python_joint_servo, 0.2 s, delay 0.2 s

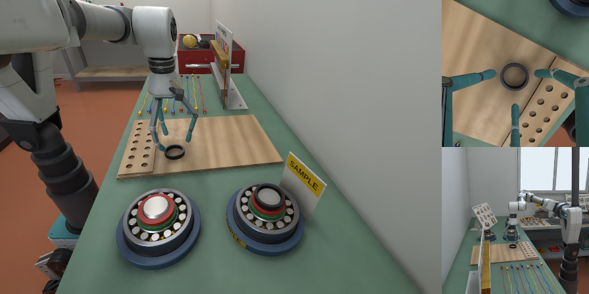R joints 114 43 -104 131 100 -80 -98, 463 -100 917, 0 0 -100, -100 -6 0, 78, tips 0 -45 200, 39 23 200, -39 22 200. Torso joints 284. Base. Camera 577 -606 1270, 5 80 -60, 100 -4 3
arm.servo_j([1.996, 0.747, -1.815, 2.290, 1.744, -1.402, -1.708])
arm.gripper.move(0.078)
arm.move_thumb(0.000, -0.045, 0.200)
arm.move_index(0.039, 0.023, 0.200)
arm.move_middle(-0.039, 0.022, 0.200)
torso.move(0.284)
base.move(0.000, 0.000, 0.000)

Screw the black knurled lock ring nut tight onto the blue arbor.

arm.servo_j([1.973, 0.747, -1.831, 2.290, 1.710, -1.388, -1.706])
arm.gripper.move(0.077)
arm.move_thumb(0.000, -0.045, 0.199)
arm.move_index(0.039, 0.022, 0.200)
